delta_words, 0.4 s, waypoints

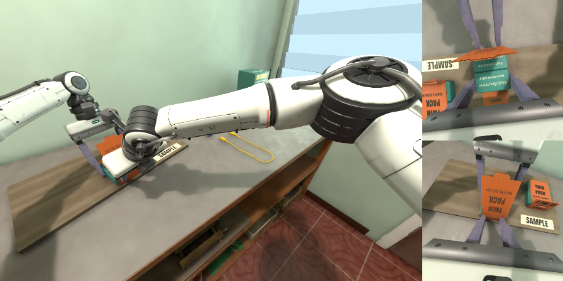R -241 335 324, -50 79 36, 58 0 81, 40. L -323 357 386, 21 96 -15, -58 0 -81, 92. Base. Camera 388, 0 56 83, 100 0 0

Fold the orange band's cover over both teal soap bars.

R left 16 up 12 away 13 tipaway 0 L down 5 tipaway 0 close 4 B500500500
